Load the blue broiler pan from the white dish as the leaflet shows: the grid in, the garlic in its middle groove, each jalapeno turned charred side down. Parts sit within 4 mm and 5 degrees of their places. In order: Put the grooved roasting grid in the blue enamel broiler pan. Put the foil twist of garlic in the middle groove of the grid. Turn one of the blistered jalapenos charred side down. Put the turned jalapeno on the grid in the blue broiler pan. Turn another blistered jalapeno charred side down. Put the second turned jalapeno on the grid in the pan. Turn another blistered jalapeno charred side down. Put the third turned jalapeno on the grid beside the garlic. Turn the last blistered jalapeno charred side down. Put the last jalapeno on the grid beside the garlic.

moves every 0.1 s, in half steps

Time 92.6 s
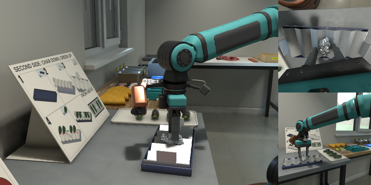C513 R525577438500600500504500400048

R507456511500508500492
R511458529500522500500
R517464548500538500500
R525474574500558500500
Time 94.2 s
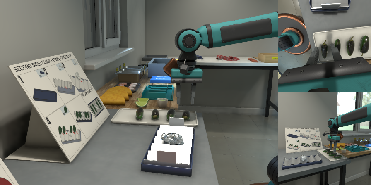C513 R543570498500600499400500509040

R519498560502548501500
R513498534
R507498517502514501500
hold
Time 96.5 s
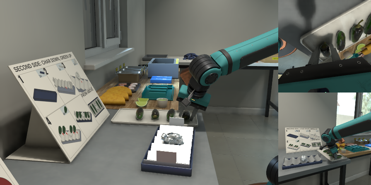C513 R545585502484586548408470524033

R502498501500500500497
hold
R502498501
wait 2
R502492501481500500500
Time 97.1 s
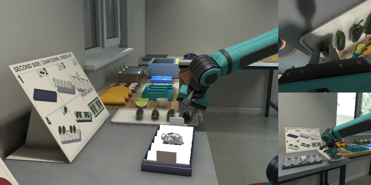C513 R545585503484586548408470525031

R502484501461498497500
R506476508444496495500
R507470515434494496500
R507466522431492497500
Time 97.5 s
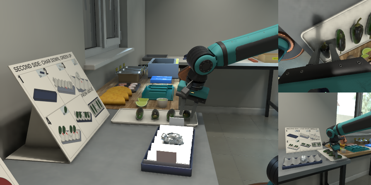C513 R545582503486596525407479530031

R508464526429492496500
R507464528430490499500
R507464528430488501500
R509464529429486502500
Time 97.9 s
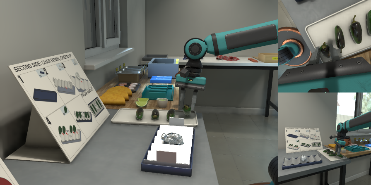C513 R547577508488598486405493530031

R510466531432488506500
R510472533440490506500
R511480534459494507500
R509488535
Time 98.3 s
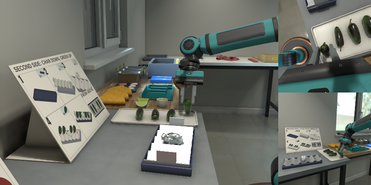C513 R548573513487588454403500526031

R511490534
R511490534503500499500
R511490536517500495500
R511490536531500492496
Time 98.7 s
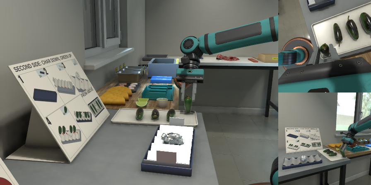C513 R549572518487587452403500526031

R513492536540500489509
R513496536544500488500
R512500538547500487500
R511504536549500488500
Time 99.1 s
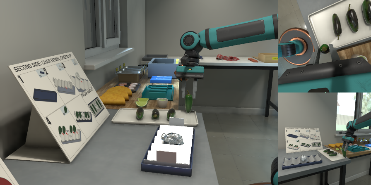C513 R551571524493596473403500526031

R511508536549500488500
R510512533549500488500
R508518531549500488500
R507520524542500489500
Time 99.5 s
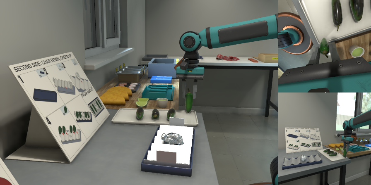C513 R552573529500600499403500526032

R504516508
R496512486507500498500
R491508459486500504500
R486508438472500507500
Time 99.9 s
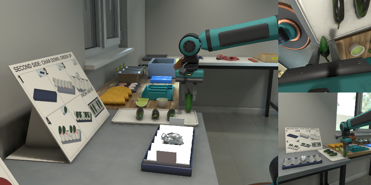C513 R552575529502600508403500526032

R482506424464500511500
R482510426462500510500
R485518440466502505500
R491528459473504499500
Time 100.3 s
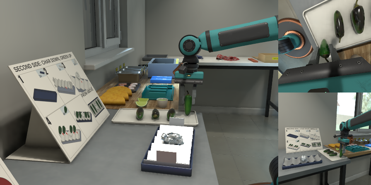C513 R549576518498599490403501526032

R497538480481504493500
R501538496488504487500
R504536506491502484500
R504534508493500483500
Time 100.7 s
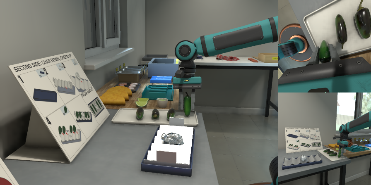C513 R549582516503598481404508528032

R504526506495496483500
R503518503496496486510
R504508501497496490509
hold
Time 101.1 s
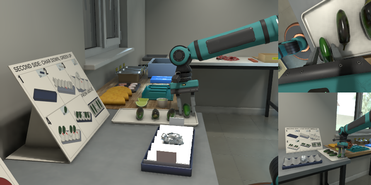C513 R549585517511597479405517526041

hold
R499498496503500503500
R494496487507500515500
R488494473513500524497
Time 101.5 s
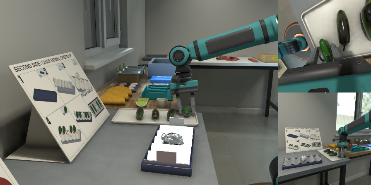C513 R549585516510597480404515525041

R484494450523498525496
R480496436529498519500
R483496435529498508500
R487498447525500502500
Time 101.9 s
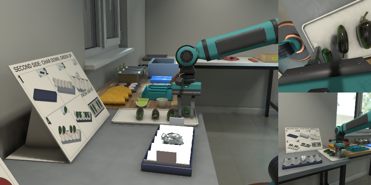C513 R546585508500600494403501525037

R492498468
hold
hold
hold
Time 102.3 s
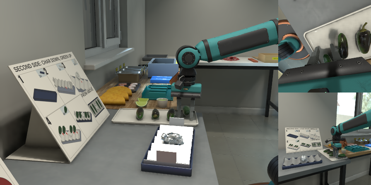C513 R545585504500600500403500526037

hold
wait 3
R504498506500496500500
R508498513500492500500
R513498524500488500500
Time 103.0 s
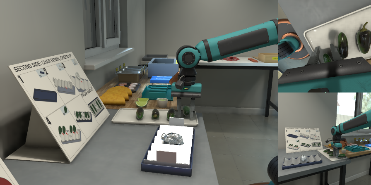C513 R545585505500600500403500523037

R515498531500484500500
R515498531500484500500
R513498528500486500500
hold
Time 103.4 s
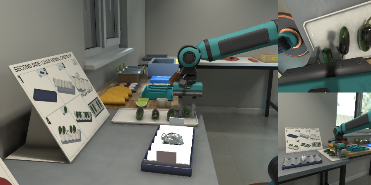C513 R547585509500600500401500515037

hold
R503498503500498500500
hold
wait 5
R500496500500502500500
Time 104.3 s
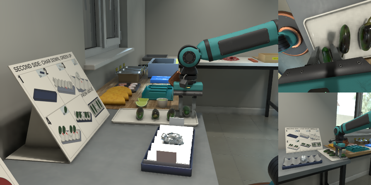C513 R547585510500600500401500514037

R500496500500504500484
hold
R502496501
hold
hold
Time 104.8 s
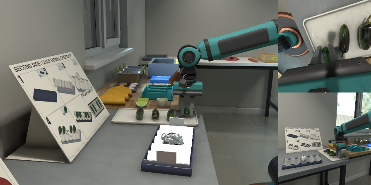C513 R547584510500600500401500516024

R502498501500500500496
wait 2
R502488501
R502474501
R501454498
R500436494502498501500
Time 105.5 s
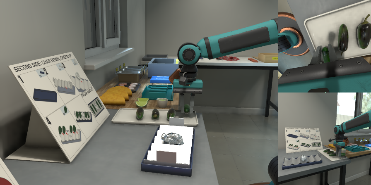C513 R547582510500600500401500516024

R496426475500490500500
R491428452500480500500
R484442418498464499500
R479458386498450499500
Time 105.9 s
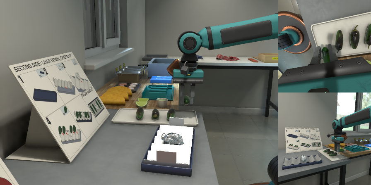C513 R546571504500600500400500507024

R474476357498438499500
R470486339496432501500
R469492330496428501500
R468496325494426500500
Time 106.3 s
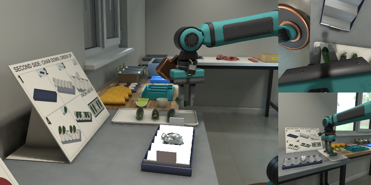C513 R541568481501600500404501472024

R467496323494426498500
R467498323494426498500
R467498323496426499500
R469498324496424499500
